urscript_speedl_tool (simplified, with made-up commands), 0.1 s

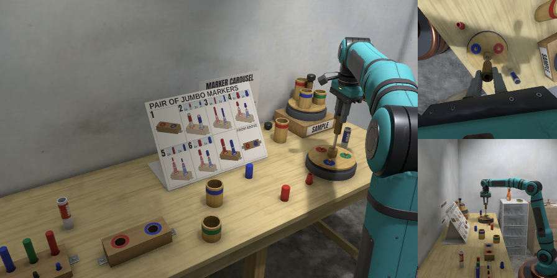R 448 479 1011, 0 100 0, -24 0 97, 23. Camera 1483, 0 49 87, 100 0 0

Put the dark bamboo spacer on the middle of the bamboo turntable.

speedl(in_tool([0.001, -0.004, 0.085, 0.00, 0.00, 0.00]), a=5)
rq_move(252)
